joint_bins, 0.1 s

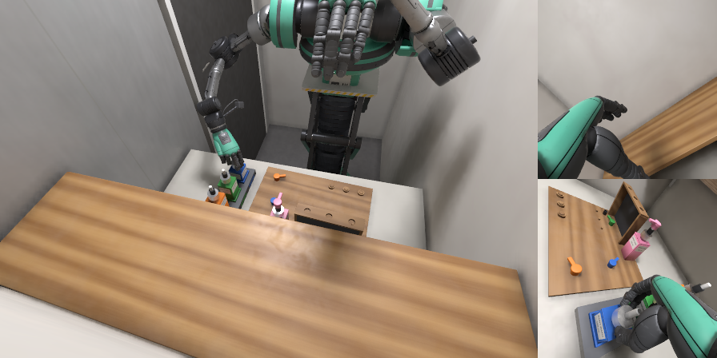R joints -14 59 4 112 77 -58 -34, 390 -317 115, -1 0 -100, 71 71 -1, 29, tips 15 25 124, 24 68 125, 6 69 124, -10 40 61, -21 40 55. L joints 96 8 -48 83 26 -96 46, 581 1 625, 50 0 -87, -87 0 -50, 96, tips 15 12 123, 21 -106 124, 4 -106 125, -13 -107 122, -28 -104 102. Torso joints 354. Base. Camera 980 46 855, -57 -23 -78, -28 96 -8

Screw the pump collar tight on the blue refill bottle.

124 113 130 140 84 119 180 37 128 128 128 128 128 128 128 128 128 128 128 127 128 128 127 127 128 128 129 128 128 128 255 128 128 128 128 128 128 128 128 128 128 128 128 128 128 128 129 128 128 128
